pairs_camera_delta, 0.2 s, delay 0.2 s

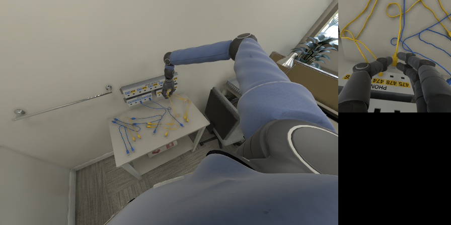R -9 -161 1071, -4 58 81, -83 43 -35, 9, tips 0 -16 176, 15 15 178, -15 14 177. Base. Head -27 51. Camera 912, 0 -62 -78

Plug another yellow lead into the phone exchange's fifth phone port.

position x=-25 y=-8 z=+49 rotation rx=+0.5 ry=+2.5 rz=+2.8 grip=-9 thumb thumb_x=+0 thumb_y=+15 thumb_z=-6 index index_x=+0 index_y=-13 index_z=-5 middle middle_x=+0 middle_y=-12 middle_z=-4 | base forward=+0 left=+0 turn_left=+0.0
